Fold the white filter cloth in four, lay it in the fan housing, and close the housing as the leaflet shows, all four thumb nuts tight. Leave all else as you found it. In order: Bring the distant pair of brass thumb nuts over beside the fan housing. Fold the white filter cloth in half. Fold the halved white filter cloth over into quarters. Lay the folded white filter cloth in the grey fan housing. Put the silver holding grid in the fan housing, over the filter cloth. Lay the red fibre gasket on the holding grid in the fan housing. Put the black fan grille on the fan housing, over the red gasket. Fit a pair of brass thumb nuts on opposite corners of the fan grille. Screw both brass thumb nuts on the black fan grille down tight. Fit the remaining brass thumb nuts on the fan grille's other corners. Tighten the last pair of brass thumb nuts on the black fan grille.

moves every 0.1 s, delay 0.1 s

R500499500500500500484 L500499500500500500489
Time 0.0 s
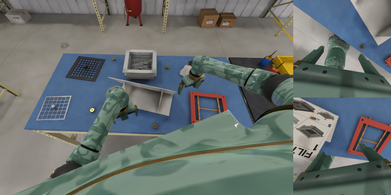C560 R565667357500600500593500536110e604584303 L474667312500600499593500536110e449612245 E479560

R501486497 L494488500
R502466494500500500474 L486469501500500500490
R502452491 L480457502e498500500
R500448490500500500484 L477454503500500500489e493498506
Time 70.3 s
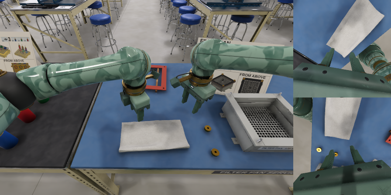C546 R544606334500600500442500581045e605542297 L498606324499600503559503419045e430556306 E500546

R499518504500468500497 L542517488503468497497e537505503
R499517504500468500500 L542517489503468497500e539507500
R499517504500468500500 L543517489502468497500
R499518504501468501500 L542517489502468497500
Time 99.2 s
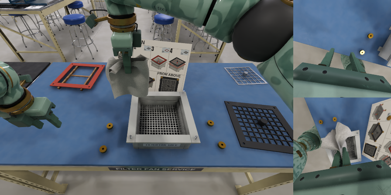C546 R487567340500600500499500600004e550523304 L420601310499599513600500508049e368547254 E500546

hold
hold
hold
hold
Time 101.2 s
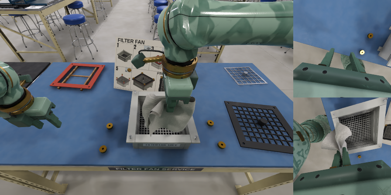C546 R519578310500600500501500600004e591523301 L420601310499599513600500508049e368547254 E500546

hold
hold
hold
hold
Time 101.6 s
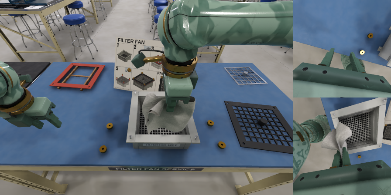C546 R519578310500600500501500600004e591523301 L420601310499599513600500508049e368547254 E500546

hold
hold
hold
hold
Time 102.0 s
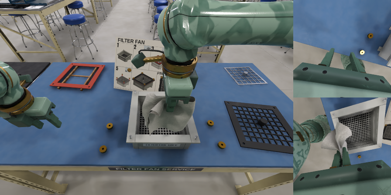C546 R519578310500600500501500600004e591523301 L420601310499599513600500508049e368547254 E500546

hold
hold
hold
hold
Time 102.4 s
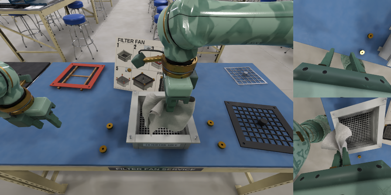C546 R519578310500600500501500600004e591523301 L420601310499599513600500508049e368547254 E500546

hold
hold
hold
R499511496
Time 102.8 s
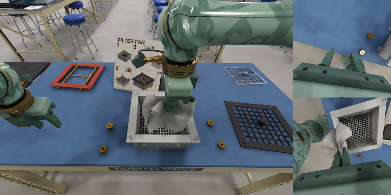C546 R519578310500600500501500600004e591523301 L420601310499599513600500508049e368547254 E500546

R498524494
R498530493
R498529493
R498527496e498524505
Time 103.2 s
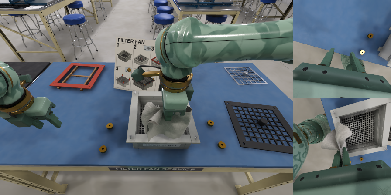C546 R518589307500600500501500600004e590530303 L420601310499599513600500508049e368547254 E500546

R499525503e499524504
R500522512
R500520519
R500518522
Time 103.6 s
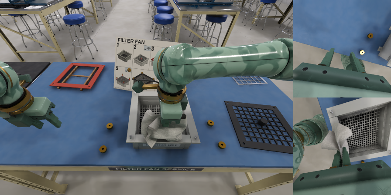C546 R517599311500600500501500600004e589539304 L420600310499599513600500508049e368547254 E500546

R500518523
R500519523500500500500
R501521521499500500500
R501523520498500501500
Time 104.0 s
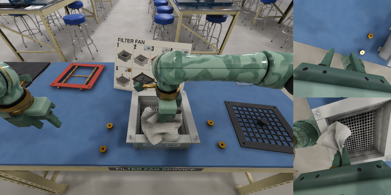C546 R518607321501600499501501600004e588546305 L420600310499599513600500508049e368547254 E500546

R500524519497500501500
R500525518497500500500
R500525518497500500500
R500523518497500500500
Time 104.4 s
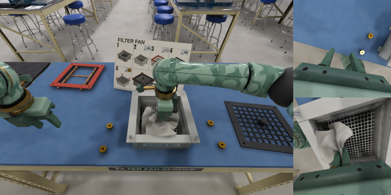C546 R518618329500600493501507600004e584554305 L420600310499599513600500508049e368547254 E500546

R501521517497500500500
R500518516496500501500
R500515516495500501500
R500513515495500500500
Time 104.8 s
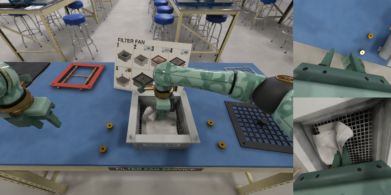C546 R518626336500599487501513599004e578560306 L420600310499599513600500508049e368547254 E500546

R500511514496500500523
R500507508498500500500
hold
hold
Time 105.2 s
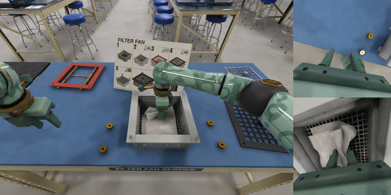C546 R518630340500598482501518598027e574562306 L420600310499599513600500508049e368547253 E500546

hold
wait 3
R500499501
hold
hold
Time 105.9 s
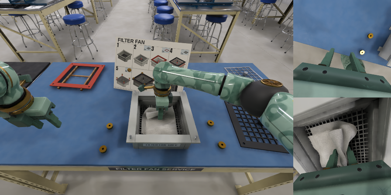C546 R518630340500599483501517599027e574562306 L420600310499599513600500508049e368547254 E500546

hold
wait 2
R501488510503500500500
R501476519506500500500
R500468518508500500500
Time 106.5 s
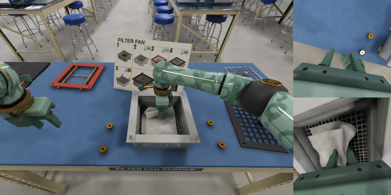C546 R518626343500599486501514599027e574559306 L420600310499599513600500508049e368547253 E500546

R500467510508500500500
R501465504508500500500
R501464499508500500510
R500464494
